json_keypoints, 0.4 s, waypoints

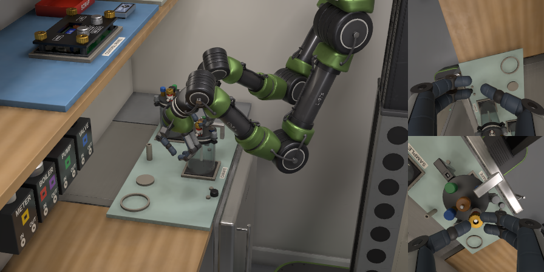R 486 134 211, 0 0 -100, -85 53 0, 16, tips 0 -16 127, 12 15 130, -12 19 132. L 487 400 246, 0 0 -100, 95 -33 1, 13, tips 0 16 129, 12 -15 131, -12 -15 130. Base. Camera 124 1795 1117, 18 -85 -49, -98 -21 0
{"right": {"points": [486.7, 134.2, 330.8, 501.4, 124.4, 210.8, 470.9, 143.6, 210.9], "thumb": [0.0, -16.2, 127.0], "index": [11.5, 14.6, 130.5], "middle": [-11.5, 19.3, 132.0]}, "left": {"points": [486.7, 400.5, 366.2, 503.1, 394.6, 246.3, 471.5, 405.5, 246.1], "thumb": [0.0, 15.7, 129.3], "index": [11.5, -14.9, 130.5], "middle": [-11.5, -14.6, 130.5]}, "base": [0.0, 0.0, 0.000]}

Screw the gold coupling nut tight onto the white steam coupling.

{"right": {"points": [485.9, 133.8, 329.2, 504.3, 141.2, 209.1, 466.9, 125.8, 209.2], "thumb": [0.0, -18.5, 128.6], "index": [11.5, 18.1, 130.5], "middle": [-11.5, 18.8, 131.0]}, "left": {"points": [486.0, 399.8, 366.6, 502.5, 393.9, 246.7, 470.7, 404.9, 246.5], "thumb": [0.0, 15.5, 128.9], "index": [11.5, -14.6, 130.4], "middle": [-11.5, -14.2, 130.4]}, "base": [-0.1, 0.0, 0.000]}
